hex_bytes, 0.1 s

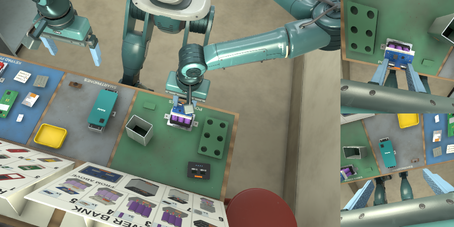R -222 563 440, 0 100 0, -97 0 26, 110. L 68 714 385, -1 100 0, -97 -1 26, 39. Base. Camera 815, 3 90 44, 100 -4 0

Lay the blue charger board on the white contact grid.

8008008008008008000008017FF81A800800800BAF800800800
